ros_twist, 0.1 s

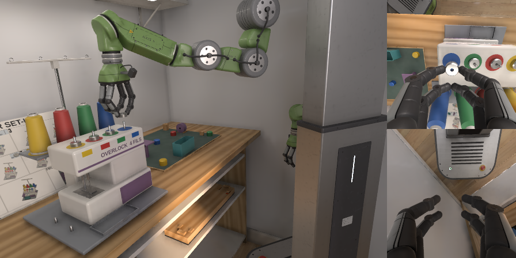R 229 -117 687, 0 0 -100, 0 100 0, 40, tips 18 -28 146, 18 28 147, -18 28 147, -18 -28 147. L 99 700 1082, 3 3 -100, -62 78 0, 23, tips 18 20 146, 18 -19 146, -18 -8 142, -18 7 142. Base. Camera -742 719 1236, 92 -29 -27, -32 -94 -7

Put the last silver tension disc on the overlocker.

right_twist: {linear: {x: 0.000, y: 0.000, z: 0.000}, angular: {x: 0.00, y: 0.00, z: 0.00}}
right_gripper: {position: 0.040}
right_thumb: {thumb_x: 0.000, thumb_y: 0.000, thumb_z: 0.000}
right_index: {index_x: 0.000, index_y: 0.000, index_z: 0.000}
right_middle: {middle_x: 0.000, middle_y: 0.000, middle_z: 0.000}
right_ring: {ring_x: 0.000, ring_y: 0.000, ring_z: 0.000}
left_twist: {linear: {x: 0.002, y: 0.003, z: -0.035}, angular: {x: 0.00, y: 0.00, z: 0.00}}
left_gripper: {position: 0.008}
left_thumb: {thumb_x: 0.000, thumb_y: 0.000, thumb_z: 0.000}
left_index: {index_x: 0.000, index_y: 0.000, index_z: 0.000}
left_middle: {middle_x: 0.000, middle_y: 0.000, middle_z: 0.000}
left_ring: {ring_x: 0.000, ring_y: 0.000, ring_z: 0.000}
cmd_vel: {linear: {x: 0.000, y: 0.000}, angular: {z: 0.00}}
